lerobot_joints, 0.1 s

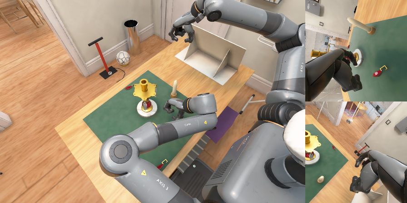R joints 109 89 -78 105 101 -81 32, 571 -274 341, -11 -4 -99, 98 16 -11, 16, tips 17 23 107, 26 69 109, 6 44 74, -13 40 66. L joints 103 35 -87 131 66 -101 88, 418 -37 119, 9 48 -87, -95 30 7, 16, tips 17 -24 108, 26 -69 109, 6 -44 75, -13 -40 66. Torso joints 582. Camera 240 243 762, 39 -37 -84, -72 -70 -3
{"right_j1.pos": 108.7, "right_j2.pos": 88.6, "right_j3.pos": -77.7, "right_j4.pos": 105.1, "right_j5.pos": 101.2, "right_j6.pos": -80.8, "right_j7.pos": 32.1, "right_grip.pos": 17, "right_thumb_x.pos": 17.3, "right_thumb_y.pos": 23.5, "right_thumb_z.pos": 107.3, "right_index_x.pos": 26.0, "right_index_y.pos": 68.8, "right_index_z.pos": 109.0, "right_middle_x.pos": 5.6, "right_middle_y.pos": 43.6, "right_middle_z.pos": 74.4, "right_ring_x.pos": -13.1, "right_ring_y.pos": 40.4, "right_ring_z.pos": 66.3, "left_j1.pos": 102.9, "left_j2.pos": 35.2, "left_j3.pos": -87.2, "left_j4.pos": 130.9, "left_j5.pos": 65.7, "left_j6.pos": -100.9, "left_j7.pos": 87.7, "left_grip.pos": 17, "left_thumb_x.pos": 16.9, "left_thumb_y.pos": -23.9, "left_thumb_z.pos": 107.8, "left_index_x.pos": 26.0, "left_index_y.pos": -68.9, "left_index_z.pos": 109.3, "left_middle_x.pos": 5.6, "left_middle_y.pos": -44.1, "left_middle_z.pos": 75.2, "left_ring_x.pos": -13.1, "left_ring_y.pos": -40.3, "left_ring_z.pos": 66.3, "t1.pos": 582.3}

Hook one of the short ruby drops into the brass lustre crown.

{"right_j1.pos": 108.6, "right_j2.pos": 88.6, "right_j3.pos": -77.8, "right_j4.pos": 105.2, "right_j5.pos": 101.2, "right_j6.pos": -80.7, "right_j7.pos": 32.2, "right_grip.pos": 17, "right_thumb_x.pos": 17.3, "right_thumb_y.pos": 23.5, "right_thumb_z.pos": 107.3, "right_index_x.pos": 26.2, "right_index_y.pos": 68.8, "right_index_z.pos": 108.4, "right_middle_x.pos": 5.6, "right_middle_y.pos": 43.6, "right_middle_z.pos": 74.5, "right_ring_x.pos": -13.3, "right_ring_y.pos": 40.8, "right_ring_z.pos": 65.8, "left_j1.pos": 100.2, "left_j2.pos": 33.1, "left_j3.pos": -95.6, "left_j4.pos": 132.5, "left_j5.pos": 57.1, "left_j6.pos": -99.4, "left_j7.pos": 93.7, "left_grip.pos": 17, "left_thumb_x.pos": 16.9, "left_thumb_y.pos": -24.2, "left_thumb_z.pos": 107.9, "left_index_x.pos": 25.6, "left_index_y.pos": -68.5, "left_index_z.pos": 109.2, "left_middle_x.pos": 5.6, "left_middle_y.pos": -44.1, "left_middle_z.pos": 74.4, "left_ring_x.pos": -13.2, "left_ring_y.pos": -40.3, "left_ring_z.pos": 66.4, "t1.pos": 583.0}
